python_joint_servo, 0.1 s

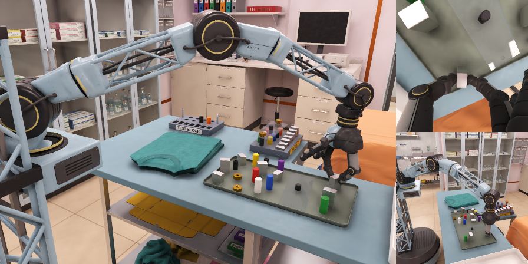R joints 52 65 4 52 -2 64 -106, 643 -685 52, 2 3 -100, 56 83 4, 19, tips 0 -22 176, 30 125 157, 0 20 179, -30 121 160. Torso joints 505. Base. Camera -392 -756 537, 81 47 -34, 50 -86 0
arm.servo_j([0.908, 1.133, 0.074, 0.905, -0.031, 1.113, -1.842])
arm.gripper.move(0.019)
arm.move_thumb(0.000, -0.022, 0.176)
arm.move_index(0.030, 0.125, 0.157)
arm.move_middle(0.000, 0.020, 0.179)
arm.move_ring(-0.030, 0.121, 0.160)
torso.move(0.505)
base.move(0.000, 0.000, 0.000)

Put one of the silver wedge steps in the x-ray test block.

arm.servo_j([0.909, 1.128, 0.075, 0.908, -0.032, 1.115, -1.845])
arm.gripper.move(0.002)
arm.move_thumb(0.000, -0.011, 0.172)
arm.move_index(0.030, 0.118, 0.162)
arm.move_middle(0.000, 0.003, 0.172)
arm.move_ring(-0.030, 0.119, 0.161)
